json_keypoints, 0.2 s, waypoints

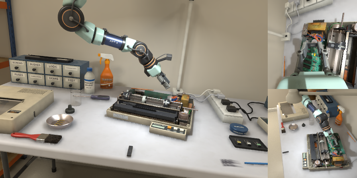R 323 134 142, 65 27 -71, 4 -94 -33, 31. Base. Camera 250 -850 423, -9 94 -32, 99 11 8
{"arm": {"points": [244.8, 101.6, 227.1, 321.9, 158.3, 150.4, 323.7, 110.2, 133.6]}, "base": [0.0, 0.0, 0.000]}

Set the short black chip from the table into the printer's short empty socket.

{"arm": {"points": [251.7, 112.4, 230.8, 324.2, 165.3, 148.1, 325.0, 123.0, 133.8]}}
